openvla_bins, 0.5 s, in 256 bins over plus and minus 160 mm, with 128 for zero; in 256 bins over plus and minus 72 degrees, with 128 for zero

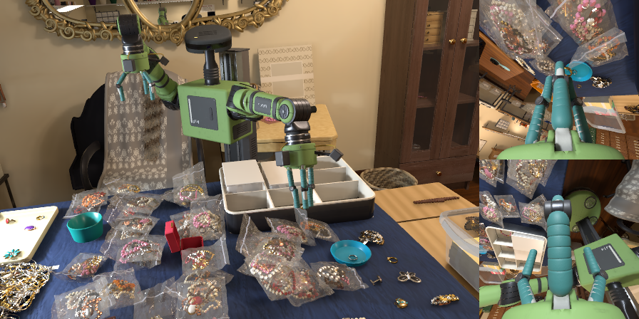R -324 -202 1281, 6 92 38, -80 -18 57, 102. L 160 108 966, 10 99 0, 1 0 100, 25. Camera 623, -6 -92 -38

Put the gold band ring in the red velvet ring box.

128 128 128 128 128 128 255 34 129 139 136 159 138 57
